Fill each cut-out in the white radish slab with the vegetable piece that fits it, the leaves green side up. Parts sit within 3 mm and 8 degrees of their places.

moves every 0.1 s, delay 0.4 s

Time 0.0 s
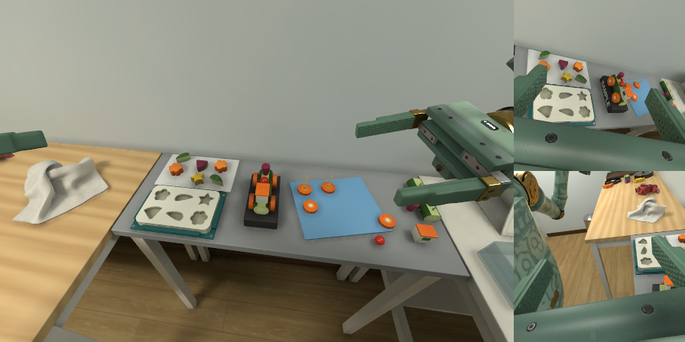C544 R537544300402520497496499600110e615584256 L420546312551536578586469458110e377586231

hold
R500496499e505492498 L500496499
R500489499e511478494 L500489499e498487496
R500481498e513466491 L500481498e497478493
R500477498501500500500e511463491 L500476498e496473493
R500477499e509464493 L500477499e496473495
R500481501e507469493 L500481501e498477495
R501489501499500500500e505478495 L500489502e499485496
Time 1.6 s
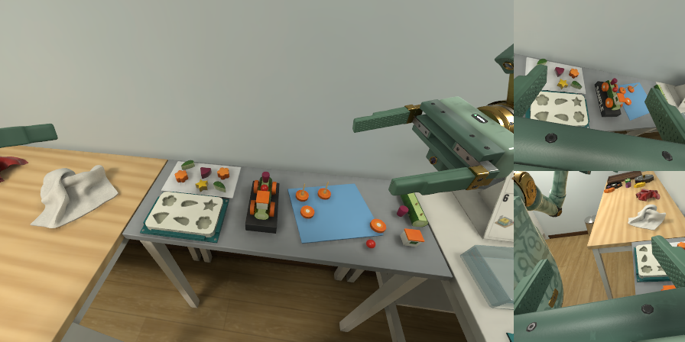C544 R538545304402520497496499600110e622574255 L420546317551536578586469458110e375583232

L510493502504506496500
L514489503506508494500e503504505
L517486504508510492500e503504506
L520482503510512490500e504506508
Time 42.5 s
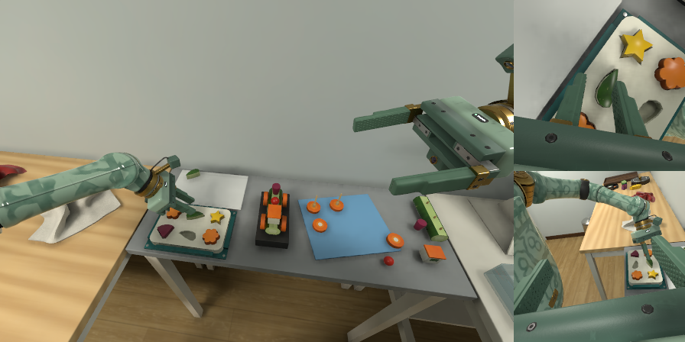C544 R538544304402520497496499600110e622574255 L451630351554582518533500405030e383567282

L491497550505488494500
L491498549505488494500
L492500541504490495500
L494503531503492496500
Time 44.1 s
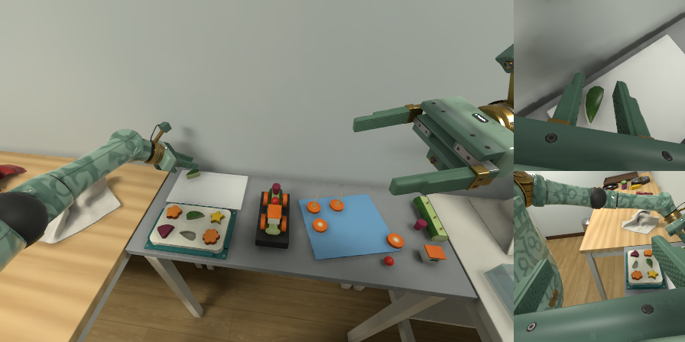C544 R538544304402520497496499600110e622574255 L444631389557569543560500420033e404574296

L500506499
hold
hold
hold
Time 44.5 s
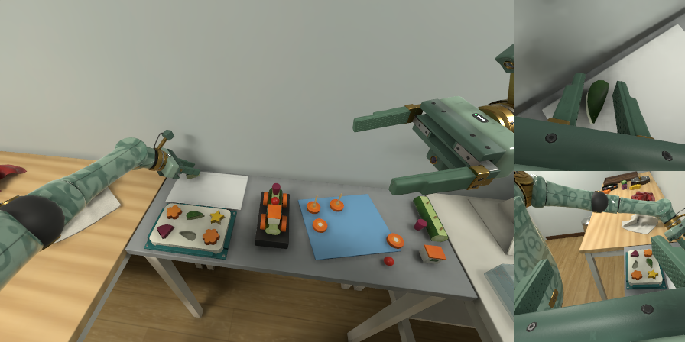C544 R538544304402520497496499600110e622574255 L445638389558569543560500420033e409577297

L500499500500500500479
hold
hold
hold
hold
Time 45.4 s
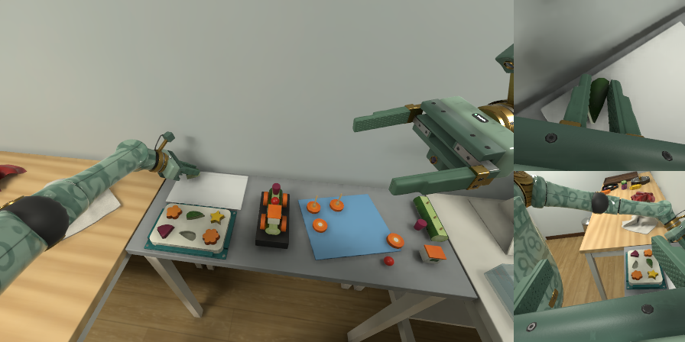C544 R538544304402520497496499600110e622574255 L445639389558569543560500420020e409577297

L506477465500515500500
L508481452500520500500
L509486446500524499500
L510492442500526499500
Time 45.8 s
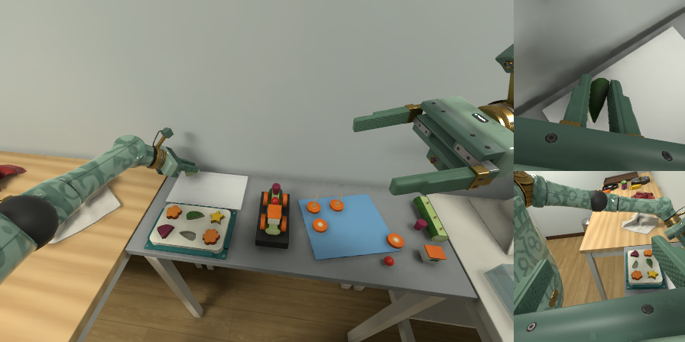C544 R538544304402520497496499600110e622574255 L446631384560570539554500416020e403575294

L510495441500526500500e480494484
L510497441499526500500
L509499441499526499500
L508502443499525499500
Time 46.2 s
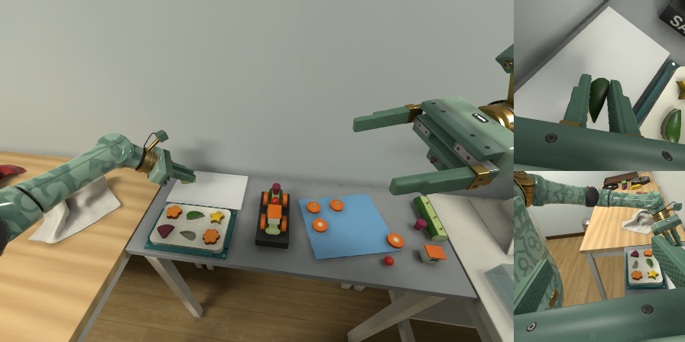C544 R538544304402520497496499600110e622574255 L450626361570570517523501403020e390574285

L507505445500524500500
L506508453500521500500
L505509465499516499500
L502508481499509500500
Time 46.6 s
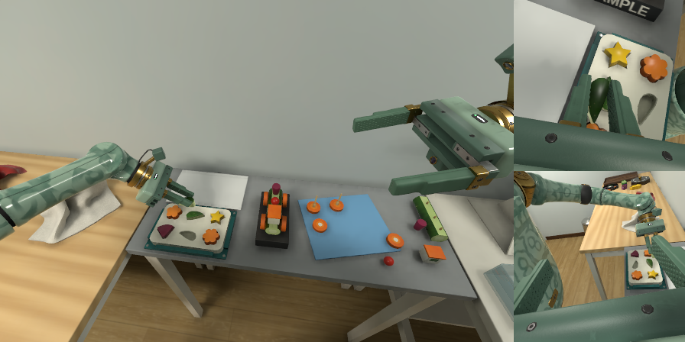C544 R538545304402520497496499600110e622574255 L453626337571570491488500401020e384572279

L501506493
hold
hold
hold
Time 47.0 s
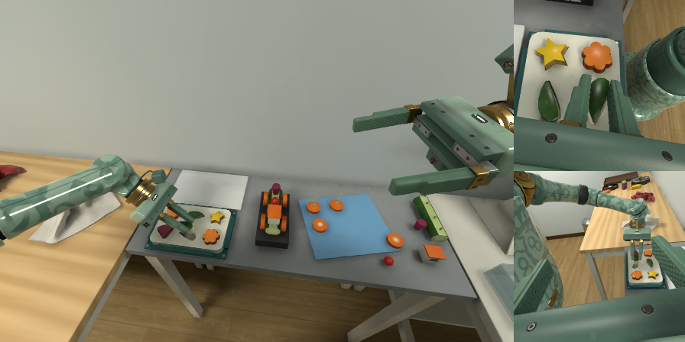C544 R538545304402520497496499600110e622574255 L455630325568570478469500405020e382573277

hold
L499504500
L499508500500501500500
L500509500
L500507500
L500506500
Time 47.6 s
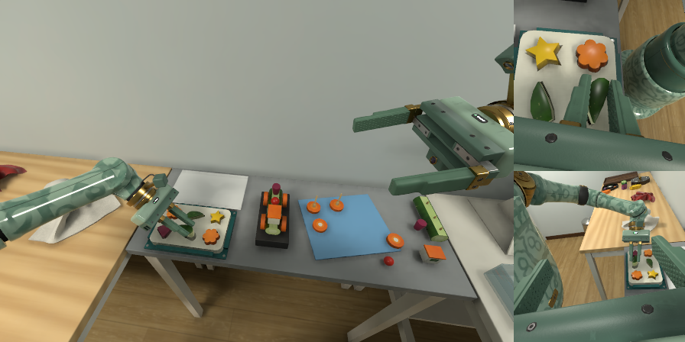C544 R538545304402520497496499600110e622574255 L455631325568570478469500405020e383573277

L500507500
L500507500
L500506500500500500510
L500504500
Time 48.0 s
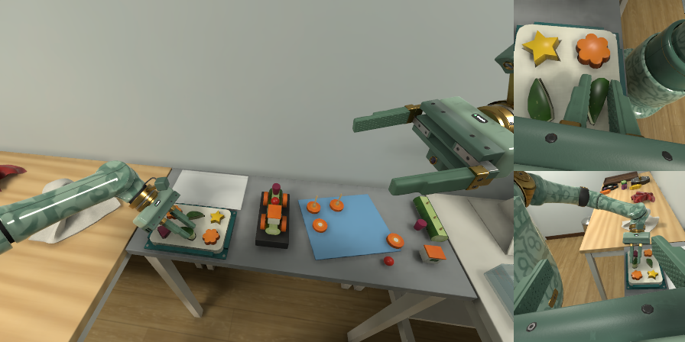C544 R538545304402520497496499600110e622574255 L455634325568570477468500405020e384575277

hold
L500500499
hold
hold
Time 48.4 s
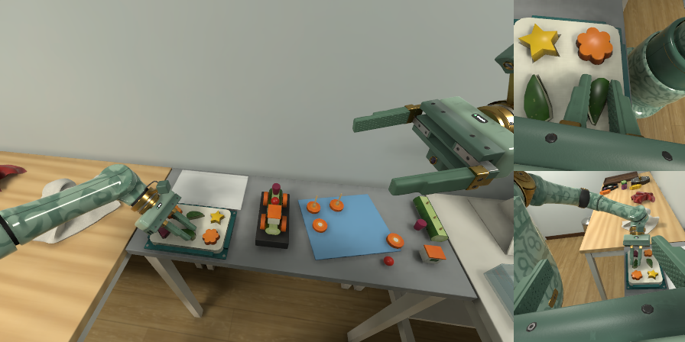C544 R538545304402520497496499600110e622574255 L455637325568570477468500405030e385576277

L500492500
L499483500
L499472500
L498465500501499500523
L496459501501497501500
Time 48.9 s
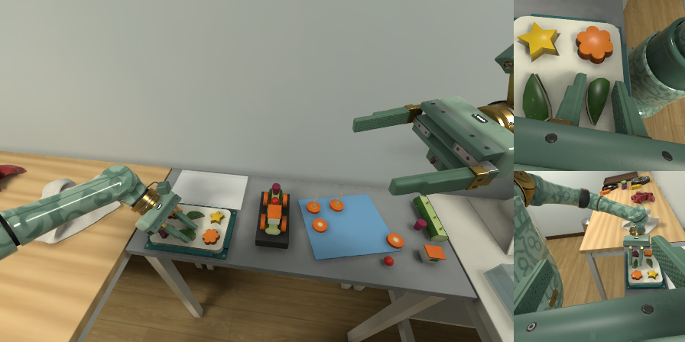C544 R538545304402520497496499600110e622574255 L455637325568570477468500405030e385576277

L494456502500494503540
L492455504500493504534
L490455505501492504509
L488457506501492503500
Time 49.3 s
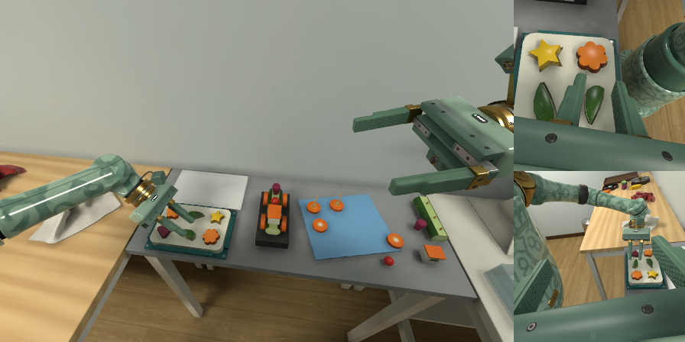C544 R538545304402520497496499600110e622574255 L454624325568570479470501405052e380569276

L487460506501493503500
L489466505500495502500
L492474503500497501500
L495487502
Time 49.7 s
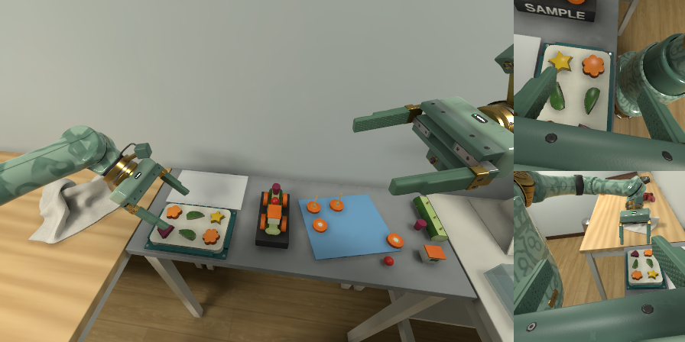C544 R538545304402520497496499600110e622574255 L450605327566574487481500402090e374558273

L498498501
hold
hold
hold
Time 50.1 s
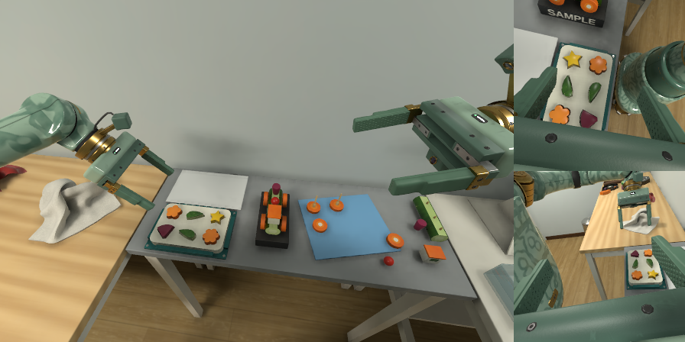C544 R538545304402520497496499600110e622574255 L446592329564576493488501401090e372553272

hold
hold
hold
hold
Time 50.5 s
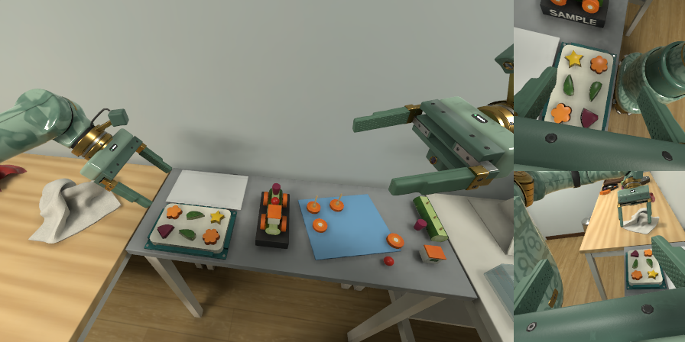C544 R538545304402520497496499600110e622574255 L446592330564576492488501401090e373554272

hold
hold
hold
hold
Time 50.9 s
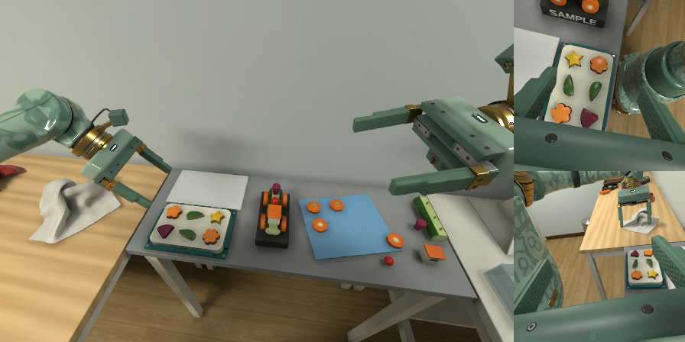C544 R538545304402520497496499600110e622574255 L446592330564576492487501401090e373554272

hold
hold
hold
hold
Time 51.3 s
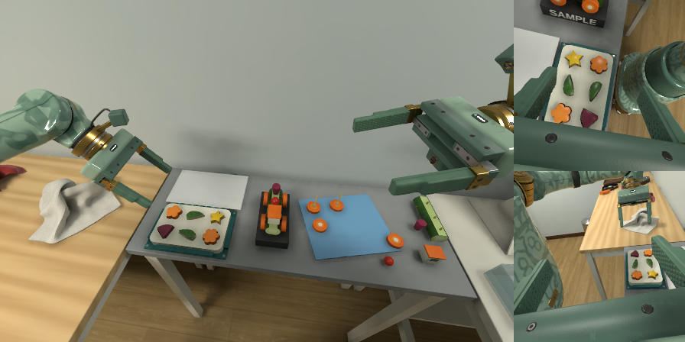C544 R538545304402520497496499600110e622574255 L446592330564576492487501401090e373554272

done
